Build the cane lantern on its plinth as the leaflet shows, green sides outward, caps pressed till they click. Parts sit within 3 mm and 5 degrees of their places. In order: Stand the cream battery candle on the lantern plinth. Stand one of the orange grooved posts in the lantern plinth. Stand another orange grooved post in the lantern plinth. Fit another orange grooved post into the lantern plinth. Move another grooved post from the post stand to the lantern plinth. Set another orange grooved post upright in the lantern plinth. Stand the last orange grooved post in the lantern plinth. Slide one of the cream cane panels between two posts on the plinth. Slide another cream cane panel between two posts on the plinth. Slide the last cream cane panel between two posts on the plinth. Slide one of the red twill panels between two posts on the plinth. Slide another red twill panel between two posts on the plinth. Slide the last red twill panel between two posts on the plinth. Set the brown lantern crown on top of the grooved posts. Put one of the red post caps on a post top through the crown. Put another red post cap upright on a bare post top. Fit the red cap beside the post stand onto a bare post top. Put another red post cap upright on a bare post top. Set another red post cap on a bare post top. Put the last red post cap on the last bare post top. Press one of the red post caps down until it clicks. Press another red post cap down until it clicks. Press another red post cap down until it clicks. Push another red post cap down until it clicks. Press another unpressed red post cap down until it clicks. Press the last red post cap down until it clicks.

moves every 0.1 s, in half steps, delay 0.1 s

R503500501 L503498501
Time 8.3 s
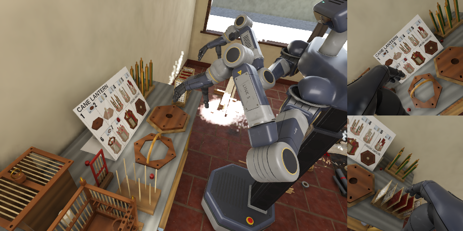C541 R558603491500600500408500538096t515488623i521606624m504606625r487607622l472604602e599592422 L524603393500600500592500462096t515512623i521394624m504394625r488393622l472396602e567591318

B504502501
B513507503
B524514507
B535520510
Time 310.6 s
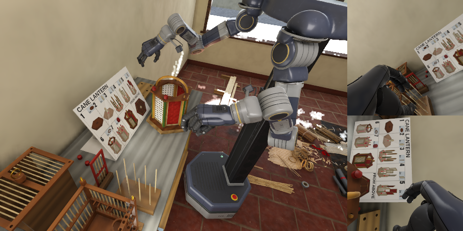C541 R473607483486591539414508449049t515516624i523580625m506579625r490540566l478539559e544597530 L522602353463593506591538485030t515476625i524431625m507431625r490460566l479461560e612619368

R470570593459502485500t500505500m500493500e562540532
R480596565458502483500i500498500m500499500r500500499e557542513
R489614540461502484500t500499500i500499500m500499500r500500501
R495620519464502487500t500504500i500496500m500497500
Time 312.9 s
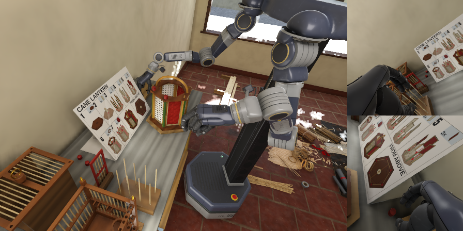C541 R467667495507599488414500450029t515525624i524569625m506570625r490540566l479539560e561612526 L521602353463593506591537485030t515476625i524431625m507431625r490460566l479461560e612619368

R498544490t500503500i500496500m500496500
R497554488t500504500m500495500
R497550488i500495500m500495500
R498540490t500503500i500495500m500495500
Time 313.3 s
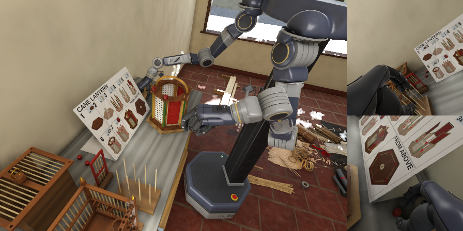C541 R466678493507599488414500450022t515528624i524565625m506565625r490540566l479539560e558612523 L521602353463593506592537485030t515476625i524431625m507431625r490460566l479461560e612619368

R499528494t500503500i500495500m500495500
R502514499t500503500i500495500m500495500
Rt500503500i500495500m500495500
Rt500499500i500499500m500499500
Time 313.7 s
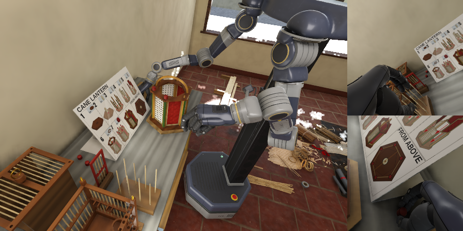C541 R465682492507599488414500450015t515530624i524560626m506560626r490540566l479539560e557612522 L522602353463593506591537485030t515476625i524431625m507431625r490460566l479461560e612619368

Rt501505499i499499499m500499499r500500499l500500499
Rt501510497i499497498m500497498r500500497l500500497
Rt501512497i499496499m500496498l501500497
R502498499t501510497i499495499m500495498r500500497
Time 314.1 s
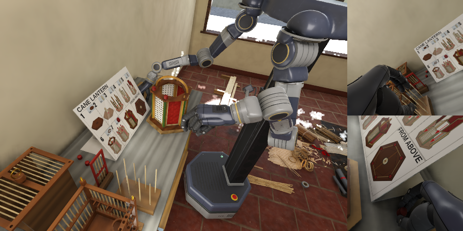C541 R465682492507599488414500450013t515532624i524559625m506559625r490540564l478539558e557612522 L521602353463593506591538485030t515476625i524431625m507431625r490460566l479461560e612619368

Ri499494499r500500497l501501498
Ri499494498m500494498l501501498
Ri499494498r500500497l500500498
R503488503l500500498
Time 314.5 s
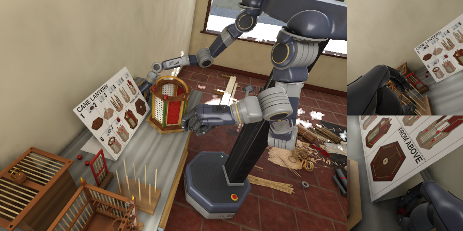C541 R465682492507599488414500450012t515532624i524559625m507559625r490540561l479540555e557612522 L522602353463593506591537485030t515476625i524431625m507431625r490460566l479461560e612619368

R506468508t500510497r500501497l500500498
R508442514
R510418519r500501498l500501498
R518398516e519498529
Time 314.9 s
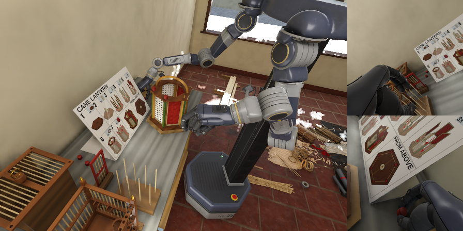C541 R467670494506599488414500450012t515532624i524559625m507559625r490541558l479540552e561613525 L521602353463593506591537485030t515476625i524431625m507431625r490460566l479461560e612619368

R531386506499496498500
R543382495499492498500r499501499l500501499
R553382486500490500500
R558382482500488500500
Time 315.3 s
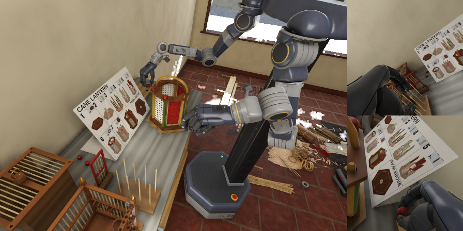C541 R475645494506599488416499446011t515532624i524559625m507558625r490542556l478542551e566613529 L522602353463593506591537485030t515476625i524431625m507431625r490460566l479461560e612619368

R559384481499484498500
R565388479499482498500e489482524
R574396475499480498500
R590420471501482497500
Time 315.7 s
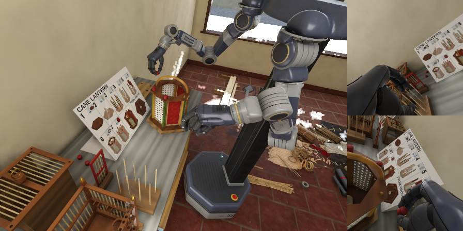C541 R489621489507599490423499436011t515532624i524559625m507558625r490542556l478542551e566611533 L521602353463593506591537485030t515476625i524431625m507431625r490460566l479461560e612619368

R606456464501486497500
R606490464499488498500t502510498r500501499
R591516468
R562530478499494498500
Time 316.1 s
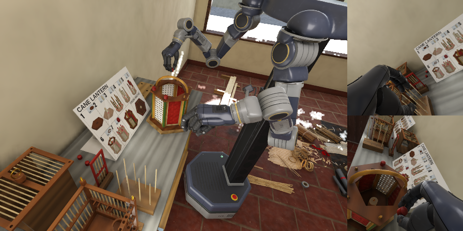C541 R508616483508599491428499431011t515532624i524559625m507558625r490542556l478542551e572615531 L522602353463593506591537485030t515476625i524431625m507431625r490460566l479461560e612619368

R532534489
R511526495
hold
hold
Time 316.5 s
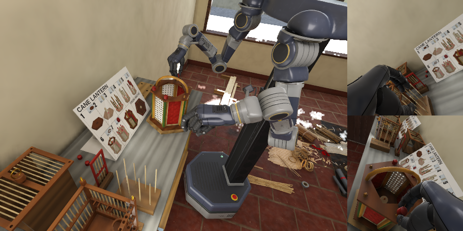C541 R514622480509599491429500429011t515532624i524559625m507558625r490543556l478542551e582620524 L521602353463593506592537485030t515476625i524431625m507431625r490460566l479461560e612619368

hold
hold
R503504501
R501512502
R501514502
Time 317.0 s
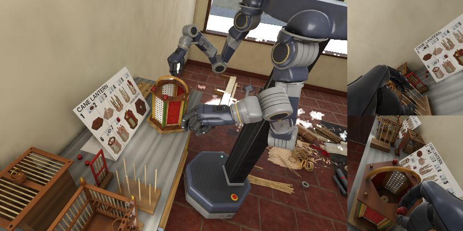C541 R514623480509599491430500429011t515532624i524559625m507558625r490543556l478542551e583621523 L522602353463593506591538485030t515476625i524431625m507431625r490460566l479461560e612619368

R501514502
R503514501
R503514501t501508498i499496499m499497499
R503510501t500503499i500499499m500499499
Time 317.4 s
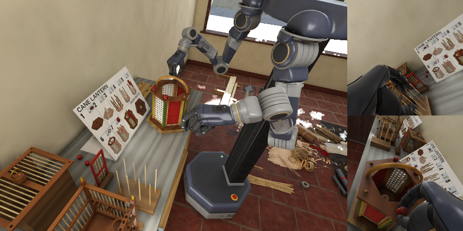C541 R514626481509599491430500429011t515532624i524559625m507558625r490543556l478542551e585622521 L521602353463593506591537485030t515476625i524431625m507431625r490460566l479461560e612619368

Rt500499500i500501500m500501500
Rt500498500i500502500m501502500
R501500502t500497500i500503500m500503500
Rt500496500i500504500m500504500
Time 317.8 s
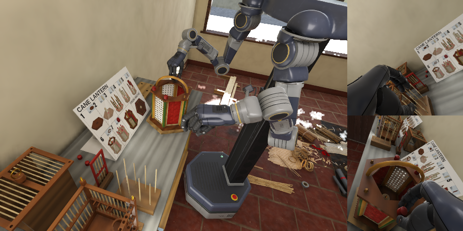C541 R514627481509599491430500429015t515530624i524561626m507560625r490543556l478542551e586622520 L522602353463593506591537485030t515476625i524431625m507431625r490460566l479461560e612619368

Rt500495500i500506500m500507500r500498504l500498504
Rt500497500r500499503l500499503
Rt500499500r500498506l501498506
R503494501r500499504l501500503e496498510
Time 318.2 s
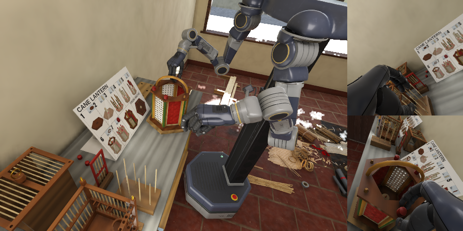C541 R514627481509599491430500429026t515526624i524567625m507567625r490541559l478540554e586622520 L522602353463593506591537485030t515476625i524431625m507431625r490460566l479461560e612619368

R503474501l500500503e482492523
R503456512498502501500r500500502l500500502e474486531
R503450542497506503500r500500502
R503452575495514509500r500500502
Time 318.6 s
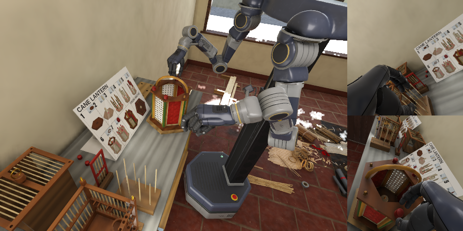C541 R514622482509599490429500429027t515526624i524567626m507567625r490540563l478540557e582620525 L522602353463593506591538485030t515476625i524431625m507431625r490460566l479461560e612619368

R505458598494524516500r500500502l501500501
R506462611494532522500r500500502
R507464614494538527500
R506466612494542531500l500499501
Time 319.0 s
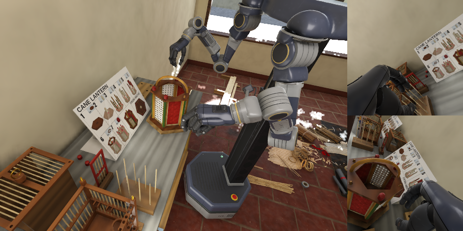C541 R514613501495599486419488443027t515526624i524567626m507567625r490540565l479540559e588621525 L522602353463593506591538485030t515476625i524431625m507431625r490460566l479461560e612619368

R505468609497540529500
R504468602499534524500
R503474590501526517500
R503480573500516511500
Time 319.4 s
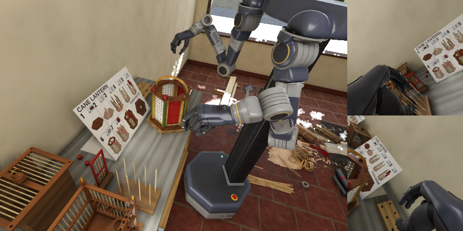C541 R514605525470595487411468469027t515526624i524567626m507567625r490540566l479539560e594623518 L522602353463593506591538485030t515476625i524431625m507431625r490460566l479461560e612619368

R502484551501508506500e504494524
R503490532502506504500e504494520
R504494514
hold
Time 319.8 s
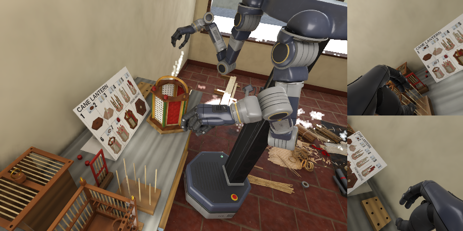C541 R513602538464593491410463477027t515526624i524567626m507567625r490540566l479539560e594622523 L521602353463593506591537485030t515476625i524431625m507431625r490460566l479461560e612619368

hold
hold
hold
hold
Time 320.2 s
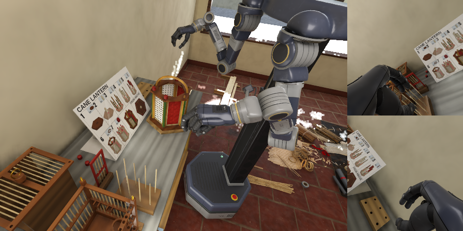C541 R513602538464593491410463477027t515526624i524567626m507567625r490540566l479539560e594622523 L521602353463593506591537485030t515476625i524431625m507431625r490460566l479461560e612619368

B501503498
B502512492
B504523485
B506534477
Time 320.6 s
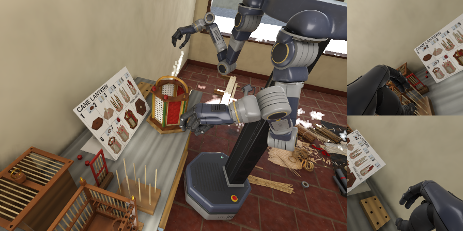C541 R515602537464593491410463479027t515526624i524567626m507567625r490540566l479539560e595622521 L520601353463593506591537483030t515476625i524431625m507431625r490460566l479461560e611619365

B509544470
B510552465
B512557461
B513560458
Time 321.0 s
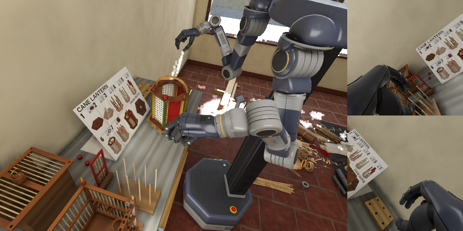C541 R521602523463593496408463488027t515526624i524567626m507567625r490540566l479539560e599622498 L505602339464593510589538474030t515476625i524431625m507431625r490460566l479461560e596619342

B513561457
B512560458
B512558460
B511553464
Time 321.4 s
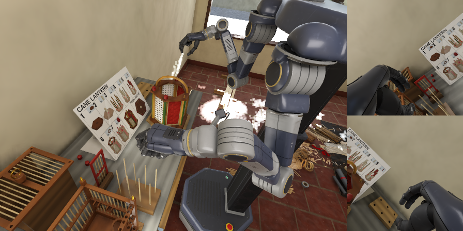C541 R526602508463593500407463500027t515526624i524567626m507567625r490540566l479539560e600622474 L487602328466593515585537462030t515476625i524431625m507431625r490460566l479461560e578619319

B509546469
B507537475
B505526482
B503515489
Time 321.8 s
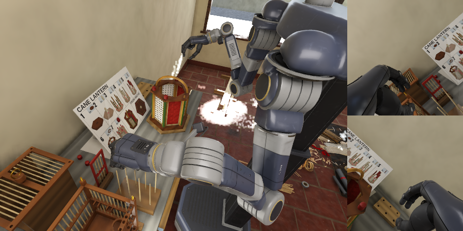C541 R527601498463593504407463508027t515526624i524567626m507567625r490540566l479539560e599622458 L474602321467593518582537456030t515476625i524431625m507431625r490460566l479461560e565619306

hold
hold
hold
hold
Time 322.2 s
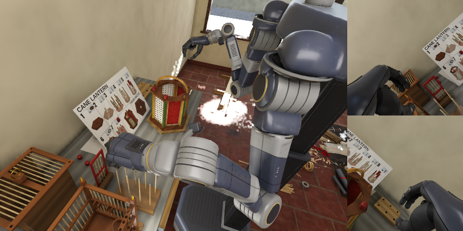C541 R528602499463593503408463509027t515526624i524567626m507567625r490540566l479539560e599622457 L474602322467593518581537455030t515476625i524431625m507431625r490460566l479461560e564619305

hold
hold
hold
hold
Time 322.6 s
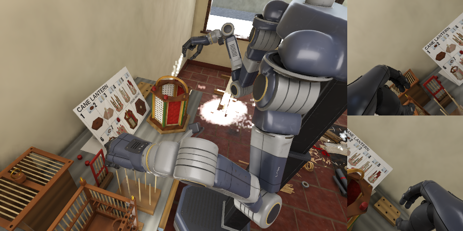C541 R528602498463593504408463508027t515526624i524567626m507567625r490540566l479539560e599622457 L474602321467593518581537455030t515476625i524431625m507431625r490460566l479461560e563619305

hold
L484494518501496497500e478502500
L462490533501492497500e453500502
L439488552502486495500e436492492
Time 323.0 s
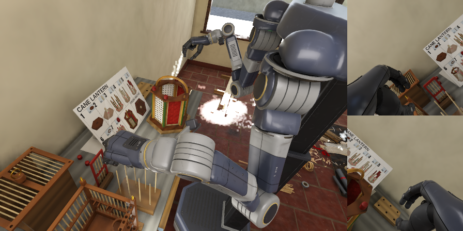C541 R528602498463593504408463508027t515526624i524567626m507567625r490540566l479539560e599622457 L471601324468593518583537457030t515476625i524431625m507431625r490460566l479461560e562619305

L426488566503478492500
L417498576506470489500
L413512581510464487500
L415536577512456486500
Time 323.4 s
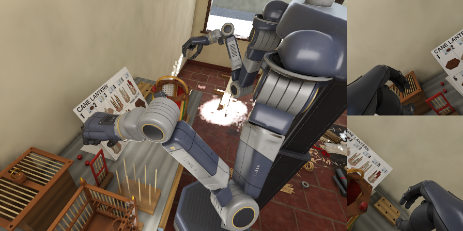C541 R528602498463593504408463508027t515526624i524567626m507567625r490540566l479539560e599622457 L452601341473595516593530478030t515476625i524431625m507431625r490460566l479461560e540614302

L421560570513450486500
L433578561517446484500
L444590552520444485500e466504549
L452602544523444488500e476506547
